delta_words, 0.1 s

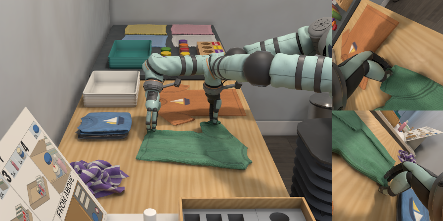R -41 629 1330, -1 100 -5, -17 -5 -98, 26, tips 13 20 104, 18 58 105, 3 59 105. L 166 634 1374, -1 93 -37, 0 -37 -93, 0, tips 12 -38 102, 17 -48 105, 4 -47 103. Base. Camera 662, 0 40 92, 100 0 0

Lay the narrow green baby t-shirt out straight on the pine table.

R left 1 down 10 tipaway 0 open 1t500500500i500500500m500500500 L right 0t505475485i500521490m501508496 B500500500
